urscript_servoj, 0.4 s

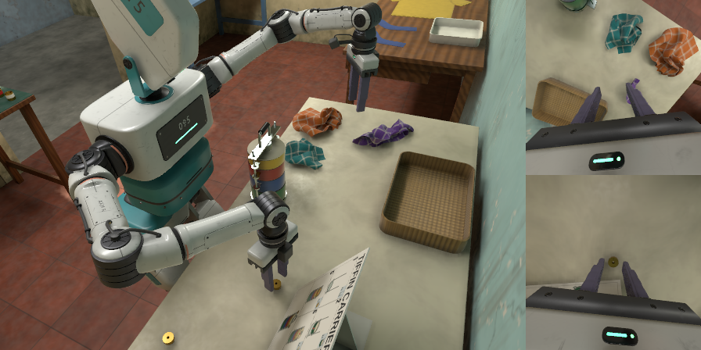R joints 97 36 -102 95 -85 82 -108, 485 -166 37, 0 0 -100, 24 97 0, 43. L joints 125 50 -110 70 108 -104 -125, 510 393 247, 0 0 -100, -59 81 0, 60. Torso joints 285. Base. Camera 737 -621 855, -38 65 -66, 89 45 -6
servoj([1.6931, 0.6264, -1.7795, 1.6555, -1.4836, 1.4284, -1.8898]) # right
rq_move(169) # right
servoj([2.1802, 0.8725, -1.9231, 1.2244, 1.8858, -1.8189, -2.1857]) # left
rq_move(136) # left
set_torso([0.285])
set_base([0.000, 0.000, 0.0000])

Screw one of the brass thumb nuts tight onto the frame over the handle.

servoj([1.6765, 0.6240, -1.7780, 1.6515, -1.4967, 1.4215, -2.0334]) # right
rq_move(177) # right
set_base([0.000, 0.000, 0.0003])
